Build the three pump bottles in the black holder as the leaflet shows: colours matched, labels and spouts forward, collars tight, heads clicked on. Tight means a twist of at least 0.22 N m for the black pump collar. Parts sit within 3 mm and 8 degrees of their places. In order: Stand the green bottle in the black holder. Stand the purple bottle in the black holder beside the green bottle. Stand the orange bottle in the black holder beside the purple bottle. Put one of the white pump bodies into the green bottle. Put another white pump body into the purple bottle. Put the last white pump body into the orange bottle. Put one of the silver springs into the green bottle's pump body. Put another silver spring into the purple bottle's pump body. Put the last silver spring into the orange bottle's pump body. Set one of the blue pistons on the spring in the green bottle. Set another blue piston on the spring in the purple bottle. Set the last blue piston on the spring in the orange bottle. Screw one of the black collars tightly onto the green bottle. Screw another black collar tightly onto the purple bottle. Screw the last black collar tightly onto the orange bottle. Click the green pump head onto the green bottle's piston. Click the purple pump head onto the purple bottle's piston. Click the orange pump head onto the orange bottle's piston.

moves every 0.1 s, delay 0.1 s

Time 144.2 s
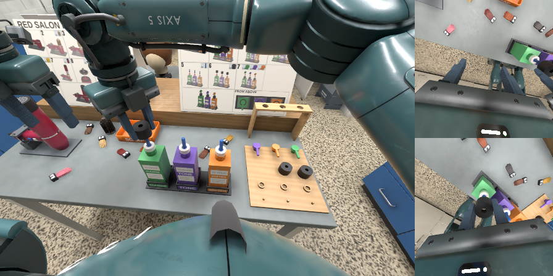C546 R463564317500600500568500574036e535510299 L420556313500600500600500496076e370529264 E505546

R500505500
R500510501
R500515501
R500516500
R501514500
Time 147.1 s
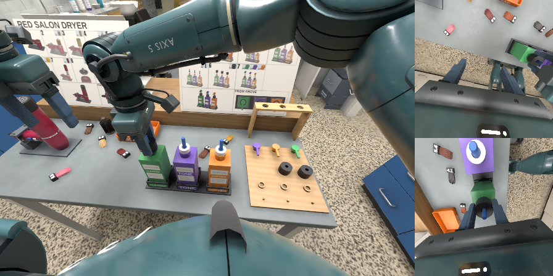C546 R463578317500600499490499400036e532504294 L420556313500600500600500497076e370529264 E505546

R500500501502560500500e499497498
R500500502502560500500e500499499
R501500501503561500500e500499499
R501500501502561500500e499497498
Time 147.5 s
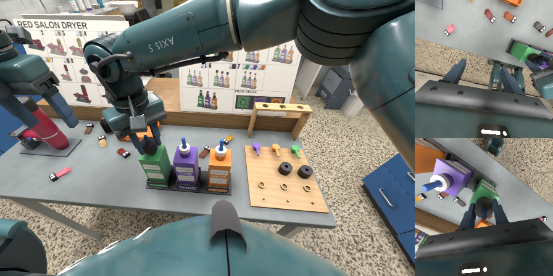C546 R463578317499600499417499445036e531503294 L420556313500600500600500497076e370529264 E505546

R501500501502561499500e499498499
R501500501502560499500e498499499
R501500501501560499500e498500499
R501500501501560500500e499500499
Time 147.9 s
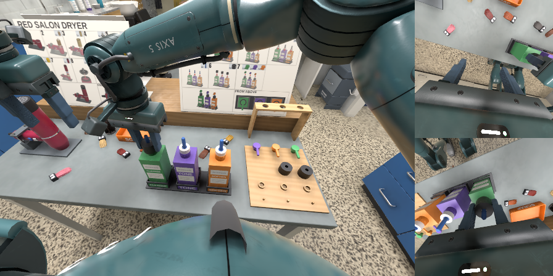C546 R463578317499600500405499530036e532503294 L420556313500600500600500496076e370529264 E505546

R500500500501561500500e498500499
R500500500501557500500e499501501
R500500500501536500500
hold
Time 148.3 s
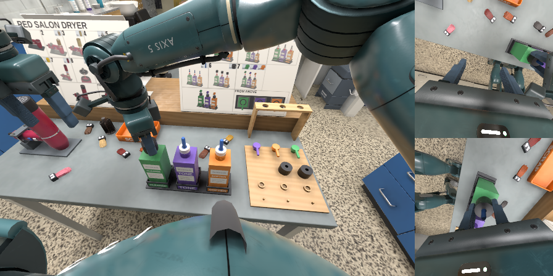C546 R463578317500600500458500591036e531503294 L420556313500600500600500497076e370529264 E505546

R500500501501502500500
hold
R500500501500500500511
hold
R500500500
